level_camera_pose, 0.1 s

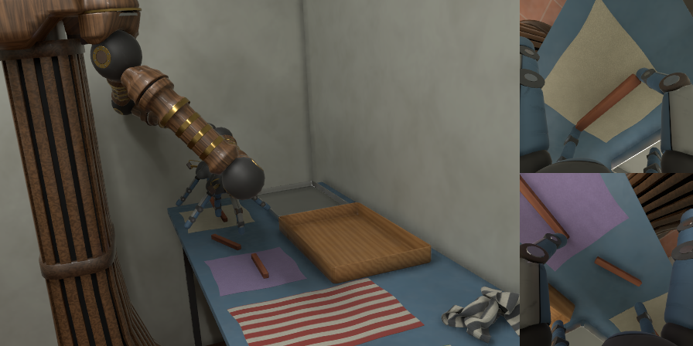R -155 621 1704, 0 100 -1, -43 1 90, 186, tips 0 -102 179, 146 0 157, 0 103 179, -146 0 158. L -237 660 2051, 0 100 0, -25 0 97, 157, tips 0 85 182, 144 0 159, 0 -92 182, -146 0 157. Base. Camera 725, -2 26 97, 100 8 0
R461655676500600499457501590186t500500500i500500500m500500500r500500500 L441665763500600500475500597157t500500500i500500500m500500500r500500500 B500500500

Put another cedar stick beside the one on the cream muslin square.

R459657681500600500449500586186t500499500m500499501r501500501 L441667763500600500475500597143t500498500i502500498m500503501r498500498
